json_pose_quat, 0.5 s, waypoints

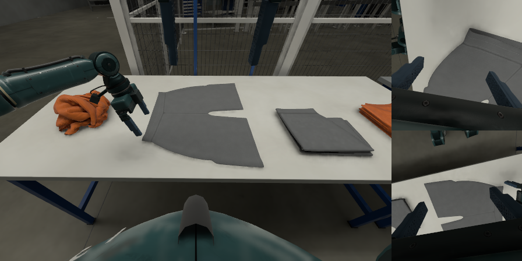R 351 -27 1212, 0 0 -100, 0 100 0, 110. L 524 195 928, -3 -26 -96, 100 2 -3, 110. Base. Head 0 45. Camera 111 0 1293, 71 0 -71, 0 -100 0
{"right": {"position": [0.351, -0.027, 1.212], "rotation": [0.000, 0.000, 1.000, 0.000], "gripper": 0.110}, "left": {"position": [0.524, 0.195, 0.928], "rotation": [0.082, 0.693, 0.708, -0.105], "gripper": 0.110}, "base": [0.000, 0.000, 0.000], "head": [0.001, 0.784]}

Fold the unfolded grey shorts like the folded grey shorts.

{"right": {"position": [0.351, -0.027, 1.211]}, "left": {"position": [0.537, 0.207, 0.939], "rotation": [-0.002, 0.708, 0.707, 0.001]}}
